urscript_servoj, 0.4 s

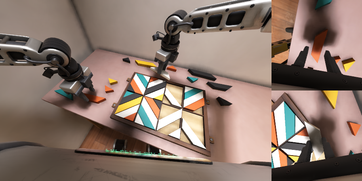R joints 107 25 -116 89 -74 72 8, 484 -106 85, 1 0 -100, 77 -64 1, 30. L joints 114 63 -125 131 -91 73 145, 324 238 60, 0 0 -100, 99 -17 0, 45. Torso joints 352. Base. Head 4 55. Camera 112 5 414, 57 4 -82, 7 -100 0
servoj([1.8611, 0.4287, -2.0227, 1.5459, -1.2950, 1.2579, 0.1350]) # right
rq_move(186) # right
servoj([1.9854, 1.0970, -2.1884, 2.2930, -1.5882, 1.2661, 2.5393]) # left
rq_move(151) # left
set_torso([0.352])
set_base([0.000, 0.000, 0.0000])
set_head([0.0698, 0.9589])

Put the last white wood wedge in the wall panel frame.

servoj([1.9670, 0.7231, -2.1512, 1.9201, -1.3916, 1.1845, 0.5623]) # right
rq_move(255) # right
servoj([1.9869, 1.0971, -2.1877, 2.2929, -1.5872, 1.2677, 2.5388]) # left
set_base([0.000, 0.000, -0.0001])
set_head([0.0695, 0.9578])
